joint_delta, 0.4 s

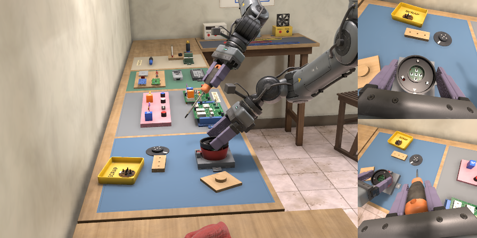R joints 44 57 -121 119 37 -40 -127, 326 -169 190, 62 32 -72, 47 -88 2, 33. L joints 3 11 -81 74 58 -36 -148, 344 22 70, 75 0 -66, -3 -100 -4, 82. Torso joints 670. Base. Camera 505 1176 544, -5 -94 -33, -100 7 -4

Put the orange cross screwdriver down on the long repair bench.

R653497519462168657535487 L500500500500500501500498 B500500500
